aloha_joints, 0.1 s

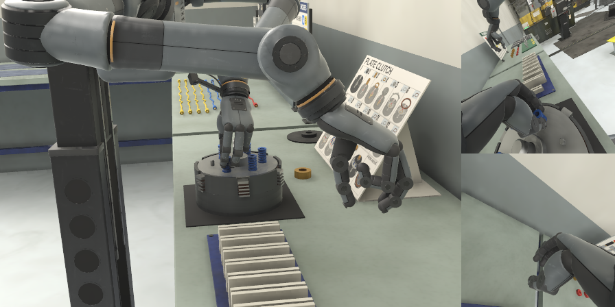R joints -44 78 32 110 74 -48 15, 429 -592 201, -1 1 -100, 98 -18 -1, 29, tips 17 24 124, 26 70 125, 6 70 125, -13 40 67. L joints 86 28 -97 120 -128 36 -124, 224 -139 118, -17 -4 -98, -27 96 0, 11, tips 17 -32 124, 25 -59 125, 6 -60 124, -14 -43 56. Torso joints 733. Base. Camera 273 -1323 493, -3 96 -29, 100 2 -4
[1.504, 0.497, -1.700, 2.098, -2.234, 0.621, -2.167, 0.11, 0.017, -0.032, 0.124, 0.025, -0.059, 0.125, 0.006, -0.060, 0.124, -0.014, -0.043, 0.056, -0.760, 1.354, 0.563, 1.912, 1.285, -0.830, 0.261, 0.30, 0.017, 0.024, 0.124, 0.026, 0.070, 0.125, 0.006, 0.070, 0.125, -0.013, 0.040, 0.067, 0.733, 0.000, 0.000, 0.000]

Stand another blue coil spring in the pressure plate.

[1.496, 0.495, -1.704, 2.095, -2.245, 0.621, -2.164, 0.00, 0.019, -0.045, 0.120, 0.024, -0.052, 0.123, 0.006, -0.055, 0.122, -0.013, -0.043, 0.056, -0.759, 1.354, 0.563, 1.912, 1.285, -0.829, 0.261, 0.30, 0.017, 0.024, 0.124, 0.026, 0.070, 0.124, 0.006, 0.069, 0.124, -0.013, 0.040, 0.067, 0.733, 0.000, 0.000, 0.000]
